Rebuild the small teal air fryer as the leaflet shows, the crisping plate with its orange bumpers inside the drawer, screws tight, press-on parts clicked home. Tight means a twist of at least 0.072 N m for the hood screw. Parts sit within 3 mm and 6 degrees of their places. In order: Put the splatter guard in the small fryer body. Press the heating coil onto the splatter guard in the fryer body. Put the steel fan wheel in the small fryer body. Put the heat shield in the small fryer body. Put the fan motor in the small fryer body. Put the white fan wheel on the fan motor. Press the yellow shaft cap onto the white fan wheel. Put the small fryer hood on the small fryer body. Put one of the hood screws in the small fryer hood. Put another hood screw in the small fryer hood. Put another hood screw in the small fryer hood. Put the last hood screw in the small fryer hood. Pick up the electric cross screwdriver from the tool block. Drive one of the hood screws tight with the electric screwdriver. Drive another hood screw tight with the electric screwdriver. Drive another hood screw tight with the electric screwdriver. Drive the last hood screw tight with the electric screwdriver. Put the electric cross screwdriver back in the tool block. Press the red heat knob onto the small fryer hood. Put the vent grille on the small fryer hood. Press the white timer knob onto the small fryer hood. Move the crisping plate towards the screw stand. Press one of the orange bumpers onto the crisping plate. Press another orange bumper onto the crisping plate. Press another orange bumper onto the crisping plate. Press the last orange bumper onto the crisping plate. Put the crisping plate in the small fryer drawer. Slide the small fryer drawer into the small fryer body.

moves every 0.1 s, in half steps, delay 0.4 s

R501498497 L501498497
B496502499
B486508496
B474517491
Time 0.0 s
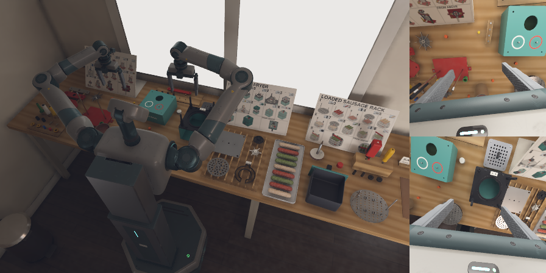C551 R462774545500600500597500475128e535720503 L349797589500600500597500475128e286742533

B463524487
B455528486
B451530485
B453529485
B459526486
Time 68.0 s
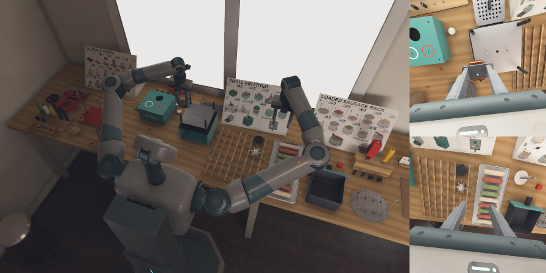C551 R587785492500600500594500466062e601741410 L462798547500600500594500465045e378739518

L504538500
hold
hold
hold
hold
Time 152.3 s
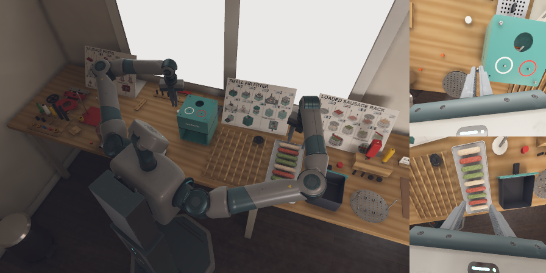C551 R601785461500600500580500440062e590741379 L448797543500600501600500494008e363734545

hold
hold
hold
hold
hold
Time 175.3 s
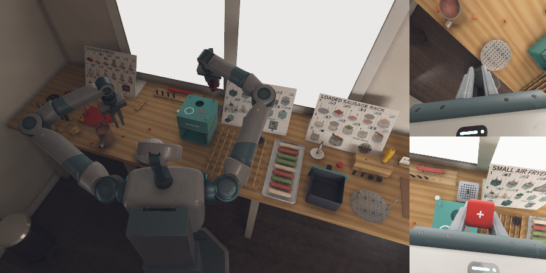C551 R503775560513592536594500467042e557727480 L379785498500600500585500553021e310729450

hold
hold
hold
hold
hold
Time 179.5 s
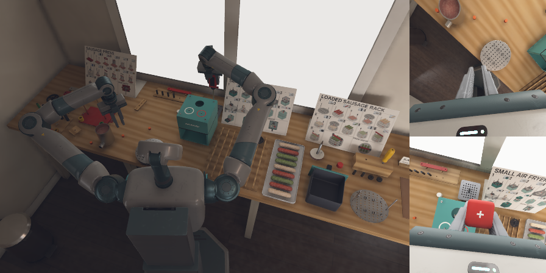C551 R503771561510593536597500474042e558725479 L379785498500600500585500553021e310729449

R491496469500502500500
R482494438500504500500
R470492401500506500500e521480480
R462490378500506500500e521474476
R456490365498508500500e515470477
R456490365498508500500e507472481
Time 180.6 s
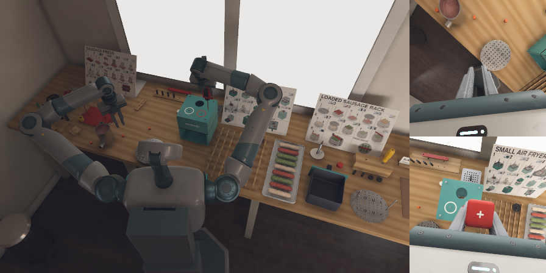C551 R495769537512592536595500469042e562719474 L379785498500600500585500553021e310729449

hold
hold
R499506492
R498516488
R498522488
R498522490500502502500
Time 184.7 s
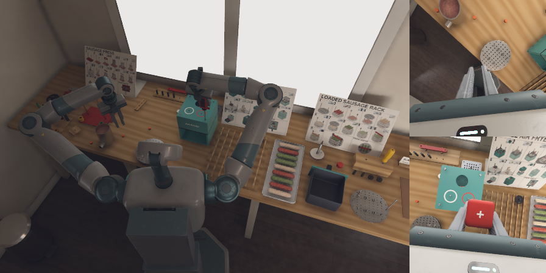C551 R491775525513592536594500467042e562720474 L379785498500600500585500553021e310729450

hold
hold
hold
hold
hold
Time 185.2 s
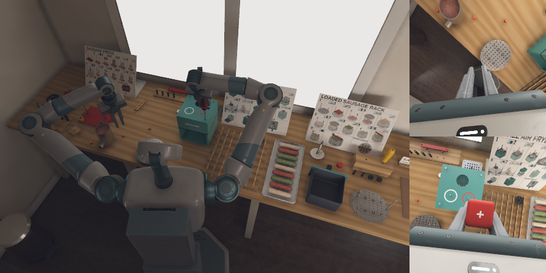C551 R490775525513592536595499469042e563720474 L379785498500600500585500553021e310729450

hold
R504508497
R502502498496502503500
R502500498496496503500
R502498498496488503500
R499494496496488503500
R499490496
R499482494498496500500
R499474494
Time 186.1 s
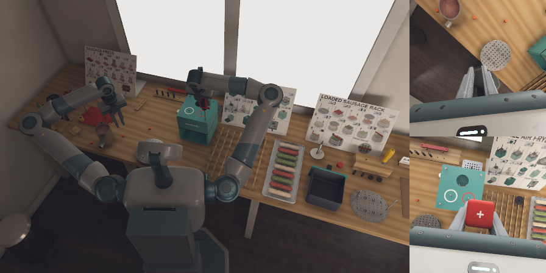C551 R491775525512592536595500469042e563720474 L379785498500600500585500553021e310729450

R501470496
R502472498
R504480497
hold
hold
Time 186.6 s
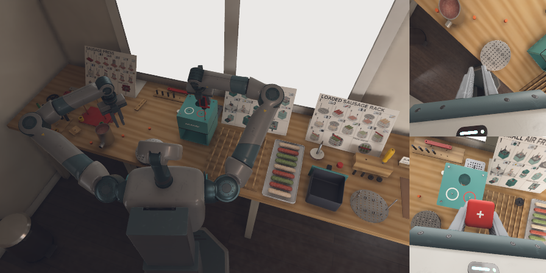C551 R490773525510593535597500474042e564720474 L379785498500600500585500553021e310729450

hold
R481496505
R459496513502502500500e456490519
R429494525502504500500e426486532
R410492533502506500500e405484537
R396490537502506500500e391488540
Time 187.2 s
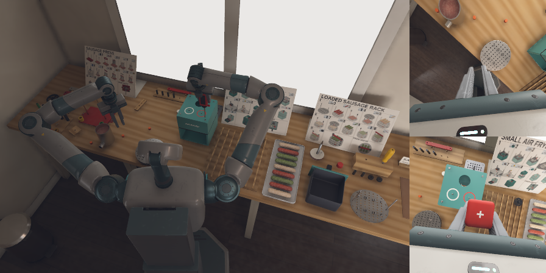C551 R490770525510593535597500474042e563719473 L379785498500600500585500553021e310729450

R393492537502508500500e385492539
R394492537502506502500e384496535
R400492536502506502500e391498527
R422494529
R442498519502504502500
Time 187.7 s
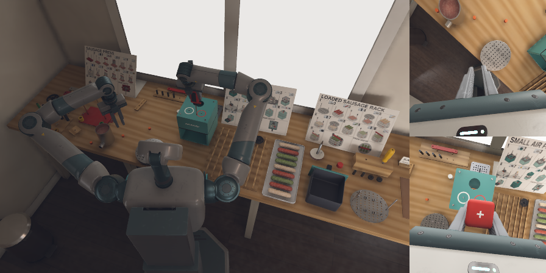C551 R476769530511593535596499471042e549716479 L379785498500600500585500553021e310729450

R469498509
hold
hold
R502496498
hold
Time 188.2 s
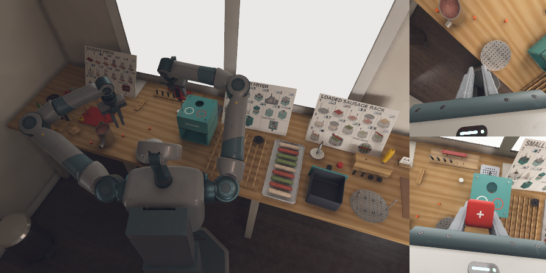C551 R457769538513593535594500467042e528715484 L379785498500600500585500553021e310729450

hold
R499508494
R501518492498500500500
R500524490
R501522492
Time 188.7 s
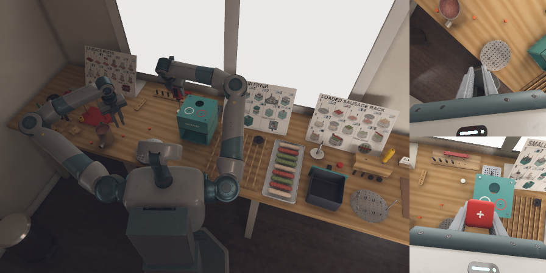C551 R455769538512593535594500466042e526715484 L379785498500600500585500553021e310729450

R501518494
R501514496
R502512498
R501514496
R501514496
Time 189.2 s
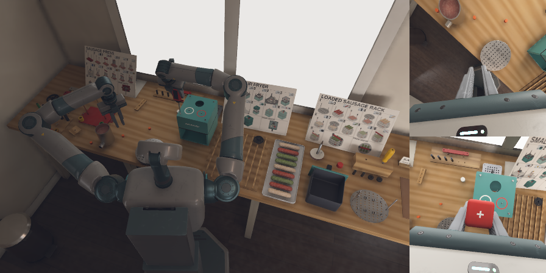C551 R455772538512593535594500466042e527717485 L379785498500600500585500553021e310729450

R501516496
R502518498
hold
R502520498
hold
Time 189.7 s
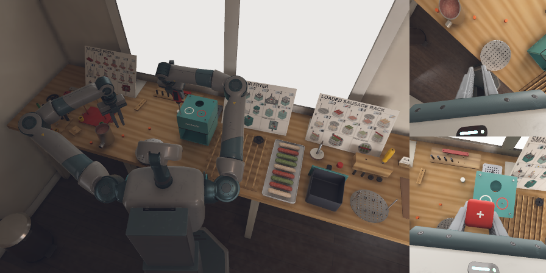C551 R455774537513592536594500466042e527718486 L379785497500600500585500553021e310729450

R502522498
hold
R502522498
hold
R502522498
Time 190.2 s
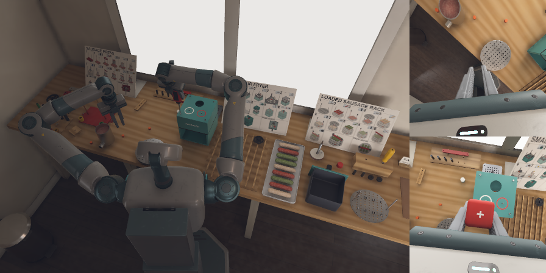C551 R455774537513592536594500466042e527718486 L379785498500600500585500553021e310729450

hold
hold
hold
hold
hold
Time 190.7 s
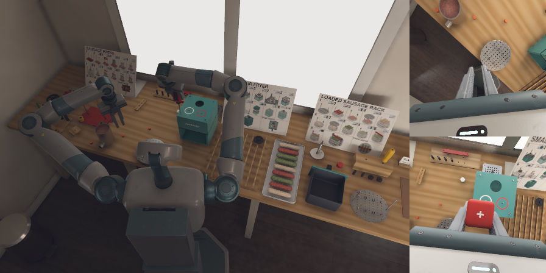C551 R455774537513592536594500466042e527718486 L379785498500600500585500553021e310729450

hold
hold
hold
hold
hold
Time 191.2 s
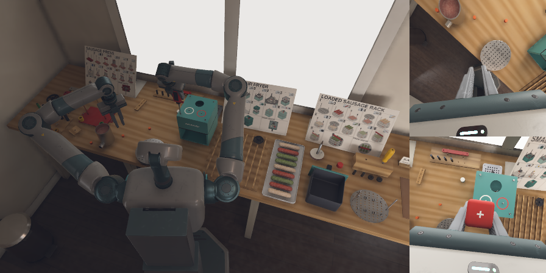C551 R455775537513592536594500466042e527718486 L379785498500600500585500553021e310729450

hold
hold
hold
hold
hold
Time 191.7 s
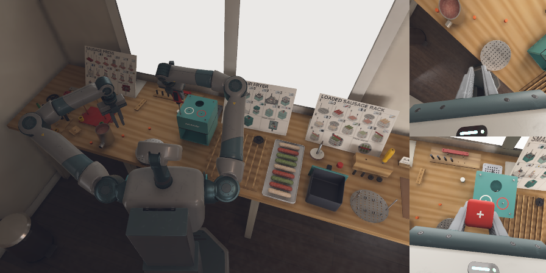C551 R455775537513592536594500466042e527718486 L379785498500600500585500553021e310729450

hold
hold
hold
hold
hold
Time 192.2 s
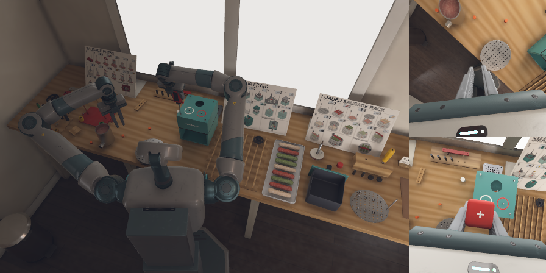C551 R455775537513592536594500467042e527718486 L379785498500600500585500553021e310729450

hold
hold
hold
hold
hold
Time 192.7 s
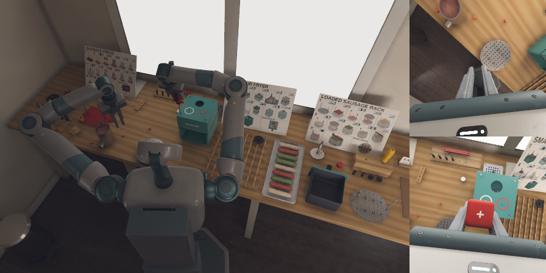C551 R455775537512592536595500469042e527718486 L379785498500600500585500553021e310729450

hold
R502508498
R502502498496502501500
R502500498496494501500
R499498496498488500500
R501494496498488502500
R501490496
R501484496498496502500
R501476496
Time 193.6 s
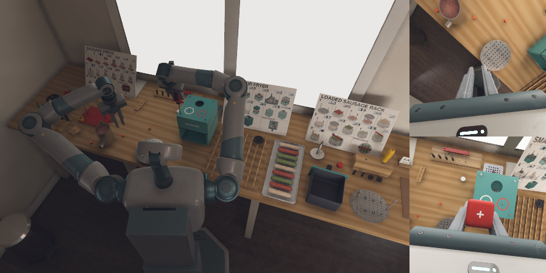C551 R455775538512593536595500469042e527718486 L379785498500600500585500553021e310729450

R501470496
R504470497
R504478497
hold
hold
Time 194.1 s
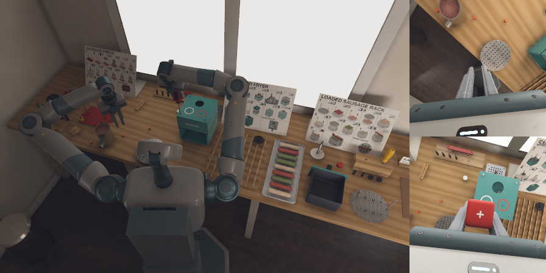C551 R454774537509593535597500474042e528718486 L379785498500600500585500553021e310729450

hold
R509496517
R516496540500502500500
R529494570500506500500
R537494591502506500500
R541490607502506500500
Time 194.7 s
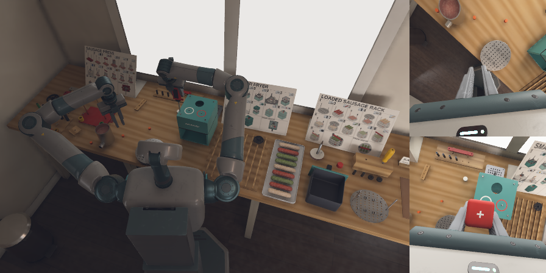C551 R455770537509593535597500474042e528717485 L379785498500600500585500553021e310729450

R542490611502506500500
R542488609502508500500
R541490603
R533494582504506499500
R526498559
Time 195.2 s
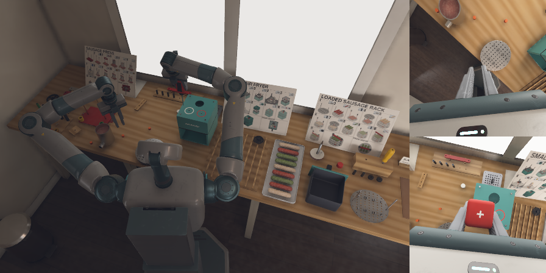C551 R460770552511593534596500471042e526720487 L379785498500600500585500553021e310729450

R515498532
hold
R504496501
hold
hold
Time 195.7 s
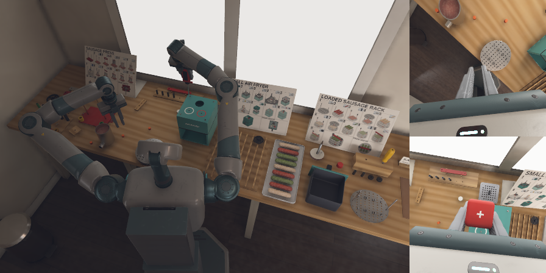C551 R466769571512593534594500467042e518724489 L379785498500600500585500553021e310729450

hold
R501506494
R500516490
R500522490
R501520492
R503516493
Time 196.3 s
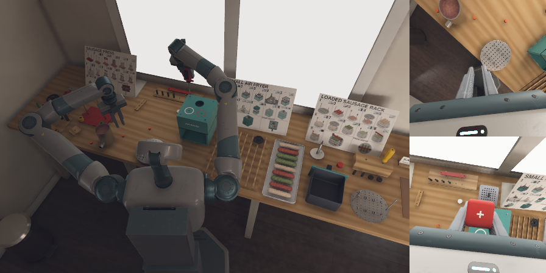C551 R468769574513593535594500467042e517724490 L379785498500600500585500553021e310729450

R503514495
R503512495
R501512496
R501514496
R502516498
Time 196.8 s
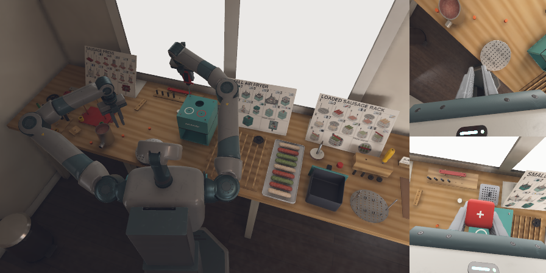C551 R467773573513593535594500467042e519726490 L379785498500600500585500553021e310729450

hold
R502518498
hold
R502520498
R502522498
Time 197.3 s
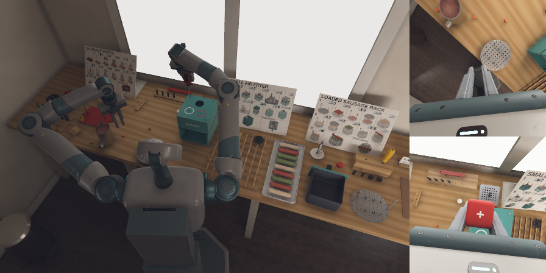C551 R467774573513592536594500467042e520726490 L379785497500600500585500553021e310729450

hold
R502522498
hold
hold
hold
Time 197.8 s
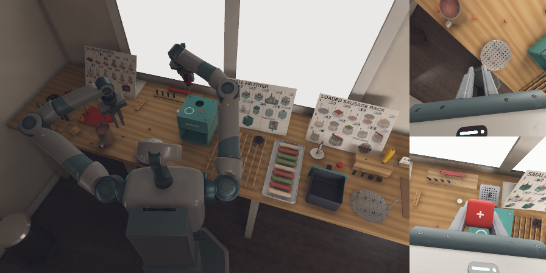C551 R467774573513592536594500467042e520727490 L379785498500600500585500553021e310729450

hold
hold
hold
hold
hold
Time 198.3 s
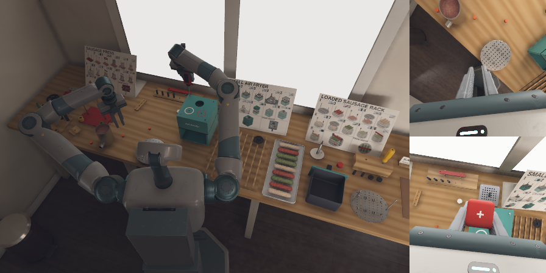C551 R467774573513592536594500467042e520727490 L379785498500600500585500553021e310729450

hold
hold
hold
hold
hold
